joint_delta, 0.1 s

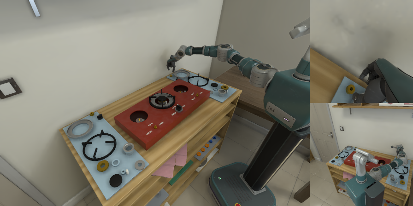R joints 78 98 -89 51 84 -47 25, 288 -850 929, 0 0 -100, 40 -92 0, 23, tips 15 20 124, 15 73 125, 6 43 74, -10 40 66, -21 39 60. Torso joints 661. Base. Camera 783 360 1558, -21 -76 -61, -96 29 -4

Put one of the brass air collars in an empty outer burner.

R481490459491534545508501t500500500i500500500m500500499r500500500l500500499 B500500500
